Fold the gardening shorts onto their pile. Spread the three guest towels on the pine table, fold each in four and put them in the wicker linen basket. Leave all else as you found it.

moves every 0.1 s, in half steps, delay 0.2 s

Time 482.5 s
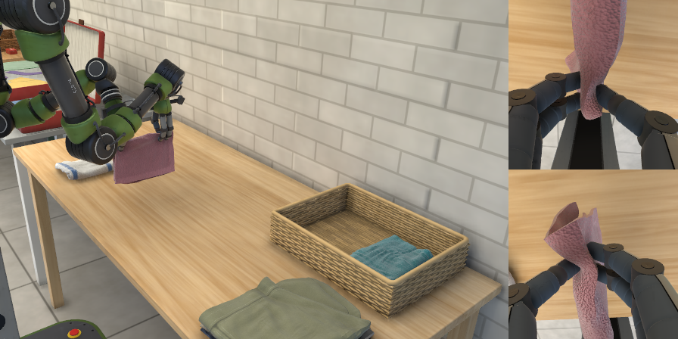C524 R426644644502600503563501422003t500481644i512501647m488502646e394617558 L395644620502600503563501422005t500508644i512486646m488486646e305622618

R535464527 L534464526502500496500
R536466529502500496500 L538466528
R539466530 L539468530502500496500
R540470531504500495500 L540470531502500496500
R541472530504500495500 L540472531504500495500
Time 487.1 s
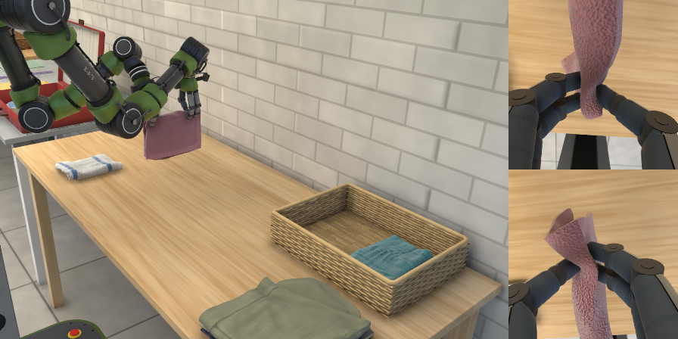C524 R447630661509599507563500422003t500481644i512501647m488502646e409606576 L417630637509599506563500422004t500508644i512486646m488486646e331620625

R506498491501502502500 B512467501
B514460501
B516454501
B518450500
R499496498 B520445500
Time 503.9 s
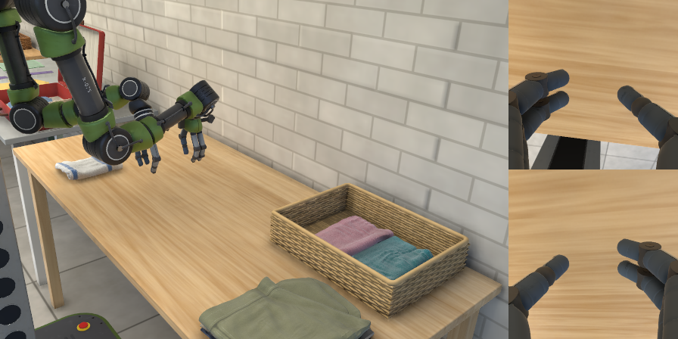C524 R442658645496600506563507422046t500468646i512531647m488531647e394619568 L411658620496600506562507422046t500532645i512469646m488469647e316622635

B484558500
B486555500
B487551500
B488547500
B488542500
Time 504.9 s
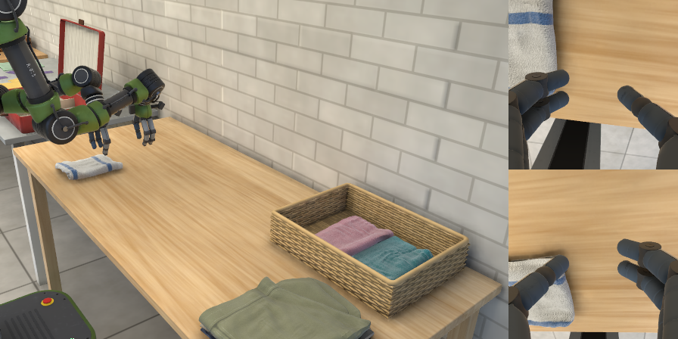C524 R400658676497600506563507422046t500468646i512531647m488531647e355619597 L369658652496600506562507422046t500532645i512469646m488469647e277622664

B497511500
B499505500
hold
hold
hold
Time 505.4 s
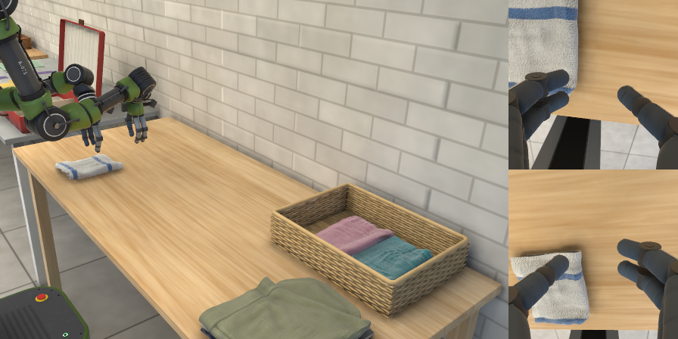C524 R393658682497600506563507422046t500468646i512531647m488531647e348619602 L362658657496600506562507422046t500532645i512469646m488469647e270622669

L497496499
R496496501
hold
hold
hold
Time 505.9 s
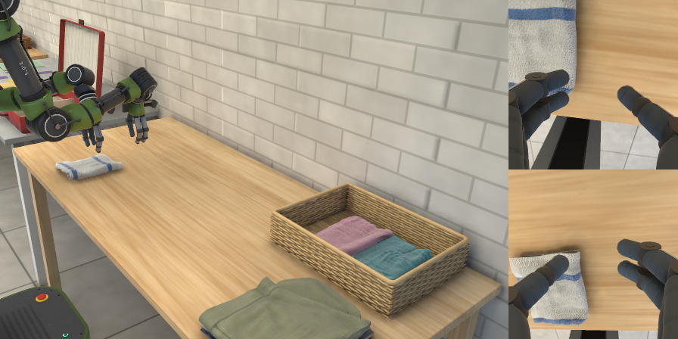C524 R394658681496600506563507422046t500468646i512531647m488531647e348619602 L363658657496600506562507422046t500532645i512469646m488469647e270622669

R499498498 L499498498
R492502498 L492502498
R483508497501500502500 L484510498501500502500
R471516495502500503500 L476518499
R463524495 L470524498504500502500
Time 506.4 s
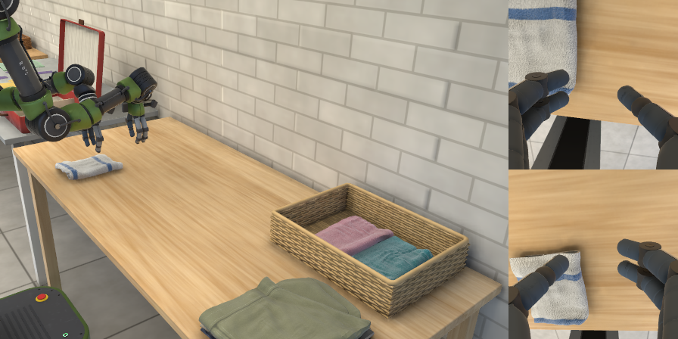C524 R393659681496600506562507422046t500468646i512531647m488531647e348619602 L362658657496600506562507422046t500532645i512469646m488469647e270622669

R458530494505500504500 L466530499505500504500
R455532494505500504500 L463534498505500504500
R455534494505500504500 L461534499505500504500
R453534495505500504500 L460536500505500504500
R453534495505500504500 L460536500505500504500
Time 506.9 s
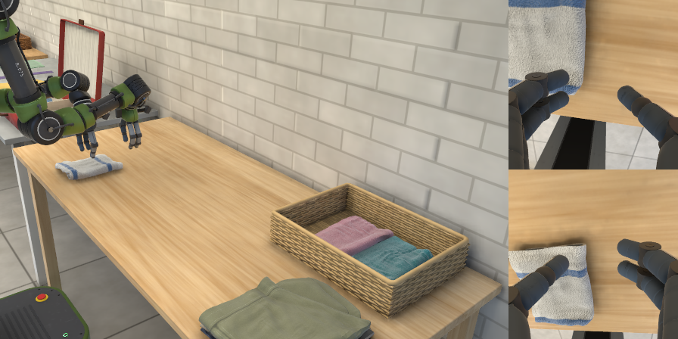C524 R386664680494599508562510422046t500468646i512531647m488531647e344620598 L357664657493599508562510422046t500532645i512469646m488469647e265622669

R455536496505500504500 L460536500505500504500
R455536496505500504500 L461536502
R456536498505500504500 L461536502505500504500
R456534498505500504500 L463534502505500504500
R458532499505500504500 L465532501505500504500
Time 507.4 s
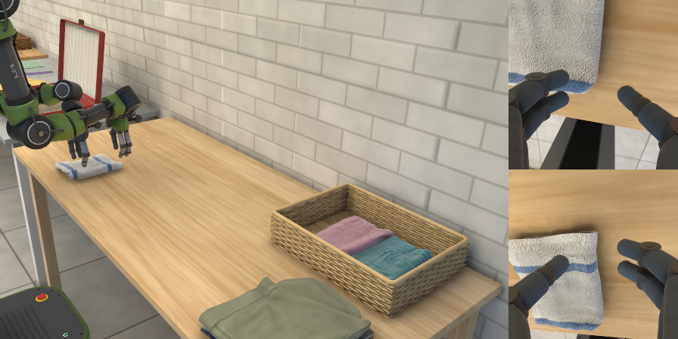C524 R376673680491599512562515423046t500468646i512531647m488531647e337622592 L348673657491599512562515423046t500532645i512469646m488469647e255622670

R466526499505500504500 L472526501504500502500
R473520499 L477522501
R483512499
L493504500
hold
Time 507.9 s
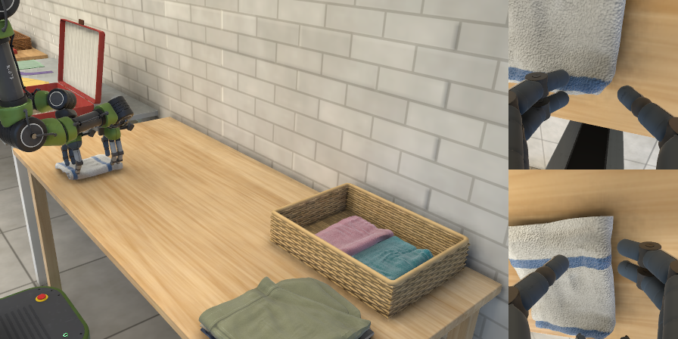C524 R369679680488598514561519423046t500468646i512531647m488531647e335622589 L341679658488598515561519423046t500532645i512469646m488469647e251622670

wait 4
L499498498
R499498498
hold
hold
R499502498 L499504498501500502500
R500508500 L501510497
R500516500503500501500 L501516497
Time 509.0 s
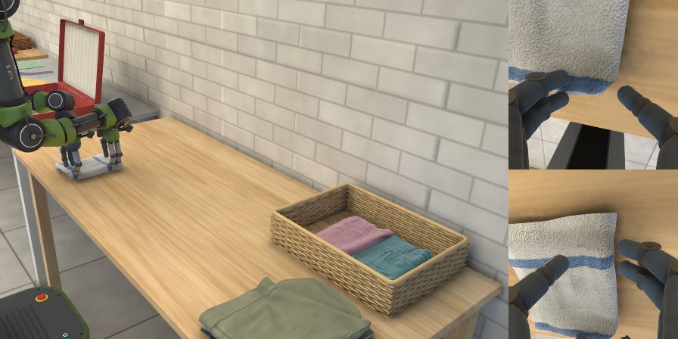C524 R368680680488598515561519423046t500468646i512531647m488531647e335622589 L341680658488598515561519423046t500532645i512469646m488469647e251622670

R500520500 L502520499503500501500
R499524498 L502522499
R499522498501502502500 L503522498
R499520498 L501520497
R499516498 L501518497
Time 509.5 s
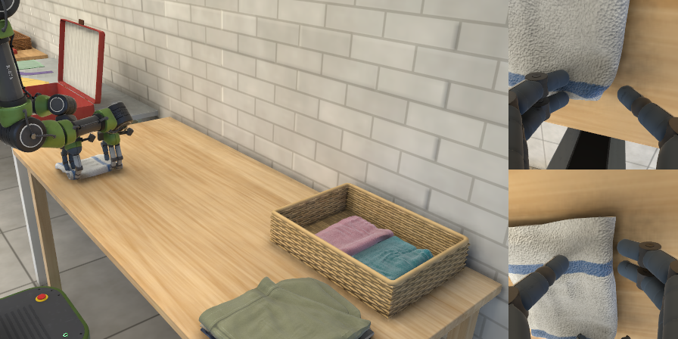C524 R368684680488598516561520424046t500468646i512531647m488531647e335622589 L342684658487598516561521424046t500532645i512469646m488469647e252622670

R497510499502500499500 L501510497501500502500
L499504498
hold
hold
hold
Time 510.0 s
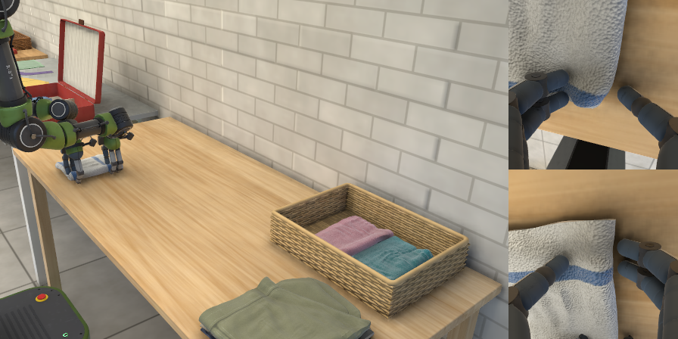C524 R368688680487598516561521423046t500468646i512531647m488531647e335622589 L342687657486598517561522424046t500532645i512469646m488469647e253622670

R500498500t500500499 L497500499
R500500500
L497502499
hold
R497500499t500501500
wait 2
R497500499502500503500t500504500i500495500m500496500 Lt500496500i500505500m500505500
L497502499504502502500
R499500498505500504500m500496500 L498502501505502504500t500496500m500505500
R498500501506500506500t500504500i500495500m500496500 L498502501505500504500t500496500i500505500m500505500
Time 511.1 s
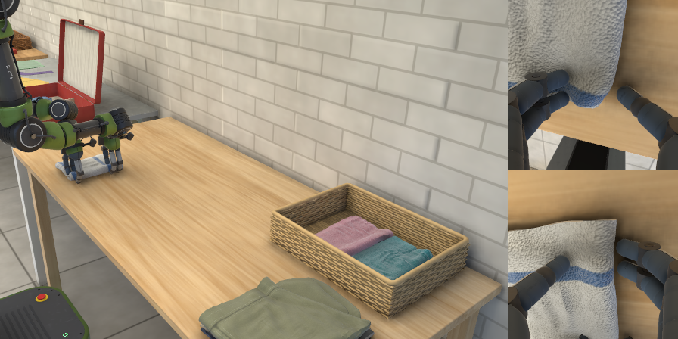C524 R368688680487598517561522424041t500470645i512528646m488529646e335622589 L342688657486598517561522424042t500530645i512470647m488471647e253622670

R500500500506500506500i500495500m500496500 L497502502505500504500t500496500i500505500m500505500
R498500501506500506500t500504500m500496500 L496502501505500504500t500496500i500505500m500505500
R497500499505500504500t500504500i500495500m500496500 L496502501506500506500t500496501i500505500m500505500
R497500499505500504500i500496500m500496500 L497502499506500506500t500496501i500505500m500506500
R497498499505500504500t500504500i500496500 L498502501505500504500t500496501i500505500m500506500
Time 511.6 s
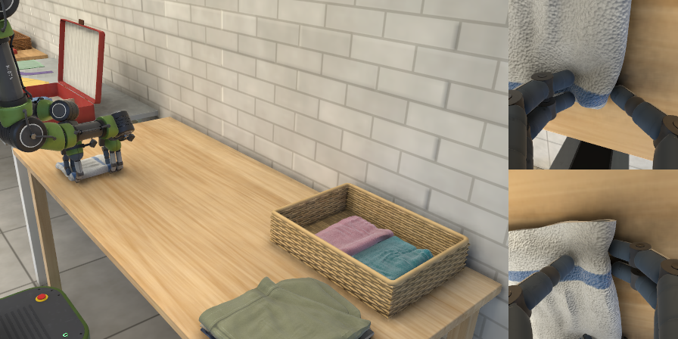C524 R368688680483596521560527424031t500474645i512522646m488523646e335622589 L342688658484596521560526424031t500524645i512475647m488476647e255622670

R499498498505500504500t500504500i500495500m500497500 L498502501505500504500t500495500i500506500m500506500
R499498498505500504500t500504500m500496500 L497502502505500504500t500495500i500506500m500506500
R500498500505500504500t500504500i500495500 L497502499505500504500t500495500i500506499m500507499
R498498501506500506500t500505500i500495500m500496501 L497502499507500503500t500495500i500507499m500508499
R498498501505500504500t500505500i500495500m500496501 L497502499505500504500t500494500i500507499m500508499
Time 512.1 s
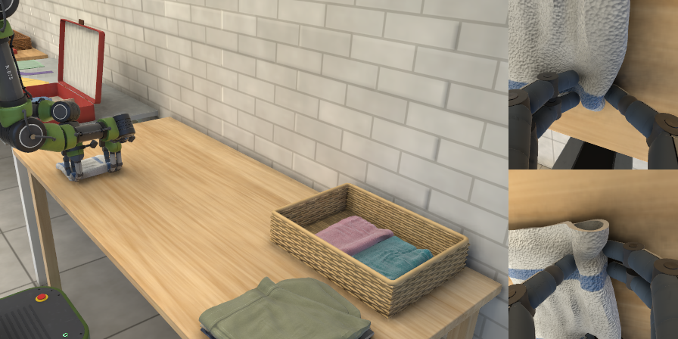C524 R368688680480595524559531425024t500477645i512517647m488519646e335622589 L341688658481595524559531425022t500518646i512478647m488480648e256622670

R497498499504500502500t500505500i500494500m500496500 L497502499504500502500t500494499
Rt500506500i500494500m500494500 Lt500494499i500506499m500502499
Rt500506500i500494500m500494500 Lt500499499i500504499
Rt500502499i500493499m500494499 Lt500489495i500509497m500511496
Ri500493499m500493499 Lt500479489i500517493m500520492
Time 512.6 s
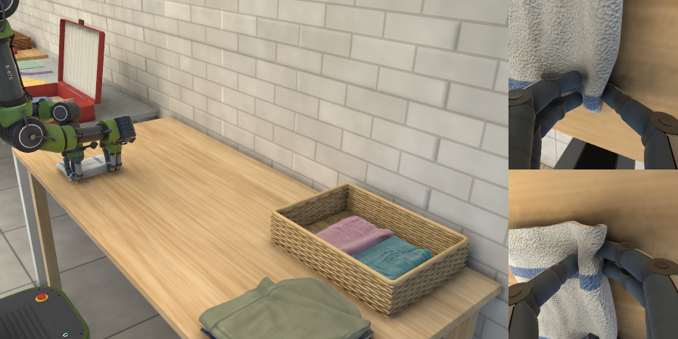C524 R368688681478594527558534426014t500481647i512510647m488514647e335622589 L341688658479594527559534426015t500514646i512481647m488483648e258622670

Ri500493499m500493499 Lt500472485i500523490m500525489
Ri500493499 Lt500477487
Rt500502499m500494499
Rt500502499m500493499
Rt500502499i500495499
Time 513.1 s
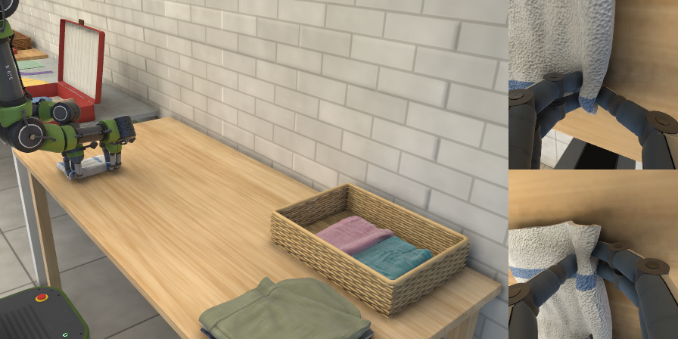C524 R368688680478594527558534426011t500479646i512505648m488509647e335622589 L341688658479594527558534426006t500507642i512484646m488484647e258622670

R498496501t500501499m500493499 L497498499
R498488501i500497499m500498499 L498492501497500499500
R497480502496500498500t500512496i500491495m500491496 L497484502496500498500
R495472503495500496500t500522491i500484491m500485492 L495474503495500496500
R494464506494500494500t500529486i500478487m500479488 L493466504494500494500
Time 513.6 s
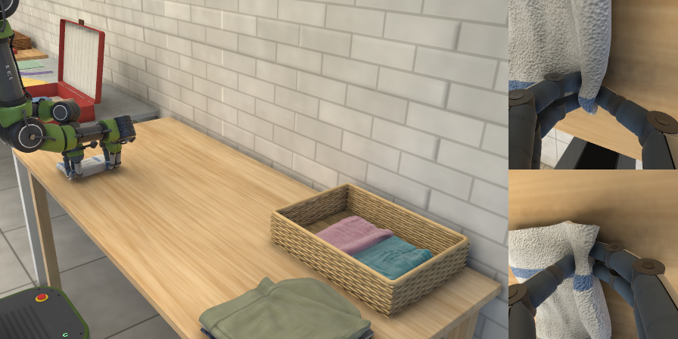C524 R368687681479594526558534426009t500478645i512502647m488505647e335622588 L341687658479594526558533426005t500507642i512485646m488485647e257622670

R493458507494500494500t500527487i500479488 L492460505492500496500
R491450508491500494500 L489452509491500494500
R489446509491500494500 L489446512490500492500
R488440515490500492500 L487442516490500492500
R488438518490498492500 L484440520490498492500
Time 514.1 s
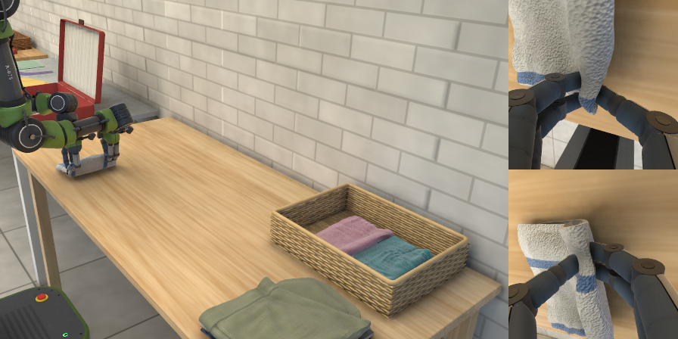C524 R366680682482596522560528425005t500481644i512501646m488504646e335622588 L340680659483596521560527424005t500507642i512485646m488485647e254622670

R484438520489498490500 L484438520490498492500
R486438519489498490500 L484438520490498492500
R488438518489498490500 L486440519490500492500
R492440513489500490500 L491442515490500492500
R498442511489500490500 L498442511490500492500
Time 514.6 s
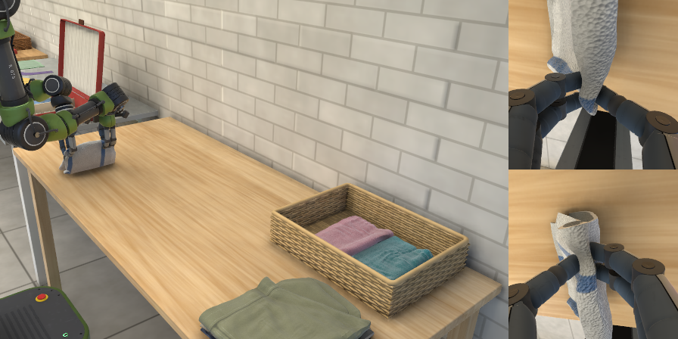C524 R364666686489599513562517424004t500481644i512501646m488504646e336622592 L337666664489599513562517423004t500507642i512486646m488485647e247621669

R507442510490500492500 L507442510490500492500
R515442512492500491500 L515442512491500489500
R523442513493502490500 L522444515491500489500
R530444516493502490500 L528446517493500490500
R536446519493502490500 L535446520495500492500
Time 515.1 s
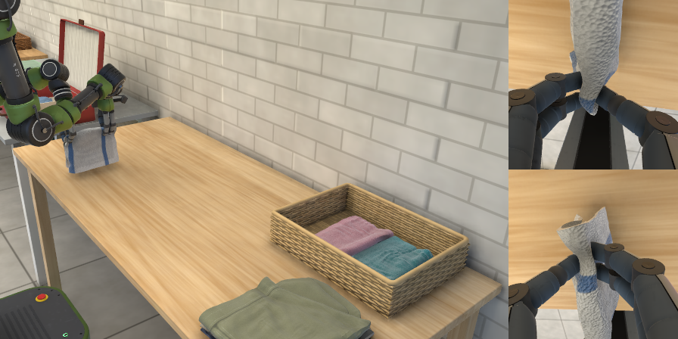C524 R366654688496600506563508423004t500481644i512501647m488504646e339621598 L339655667496600506562507422004t500507642i512486646m488486647e248621668

R539448520495502492500 L538448521496500491500
R542452520497502492500 L540452521497500492500
R540456521498500494500 L540456521498500494500
R540460521 L540462521499500496500
R540464521499500496500 L539464522
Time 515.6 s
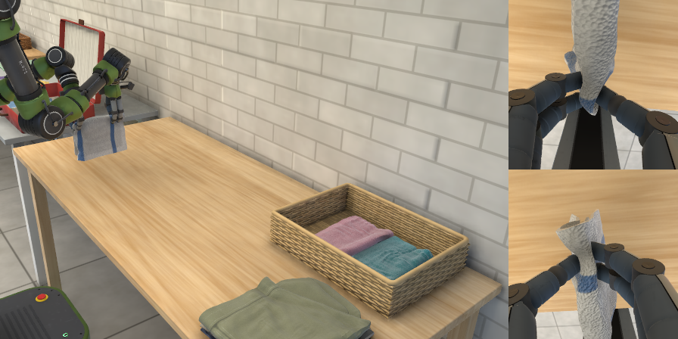C524 R374644693502600503562501422004t500481644i512502647m488504646e344618607 L347644671502600502563500422004t500507642i512486646m488486647e257622668

R541466523 L540466524502500496500
R543466525502500496500 L543468525
R545468525 L544470526502500496500
R545470525502500496500 L546470527502500496500
R546472527504500495500 L546472527504500495500
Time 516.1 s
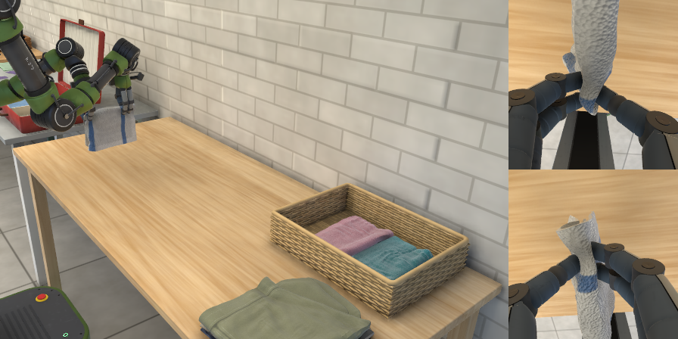C524 R384638698504600503562500422004t500482644i512502647m488504646e350615615 L356638677504600503563500422004t500507642i512486646m488486647e269622671

R546476527 L546474527
R544478526505500497500 L544478526
R540480524 L540482524503500498500
R536484522502500496500 L535486520503500498500
R531488518502500496500 L531488518
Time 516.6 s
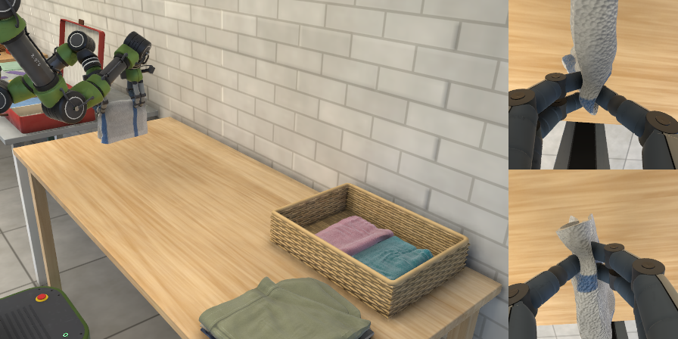C524 R393633704506600505562500422004t500482644i512502647m488504646e355611620 L365634682506600505563500422004t500507642i512486646m488486647e278621673

R524490515 L524490515502500496500
R518494510 L517492511
hold
L503496501
hold
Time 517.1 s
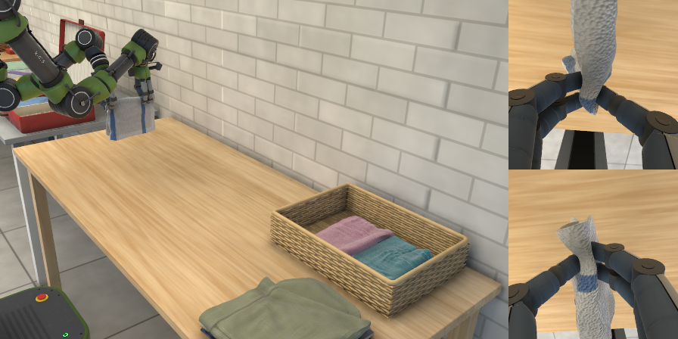C524 R399632707508599506562500422004t500482644i512502647m488504646e359608624 L372632686508599506563500422004t500507642i512486646m488486646e284619676

hold
hold
hold
hold
hold
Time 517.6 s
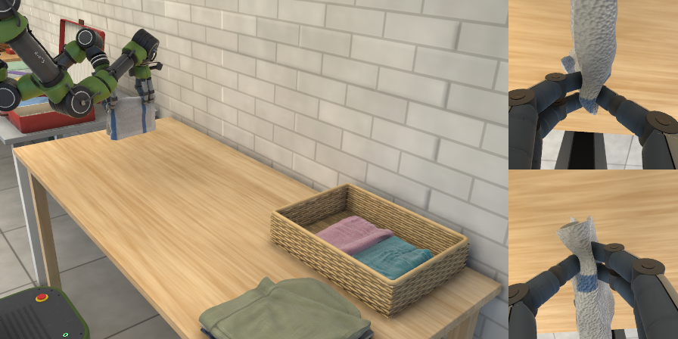C524 R399632707508599507562500422004t500482644i512502647m488504646e359608624 L372632686508599506563500422004t500507642i512486646m488486646e284619676

hold
B500499500
B501496500
R499496498 B502490500
B504485500
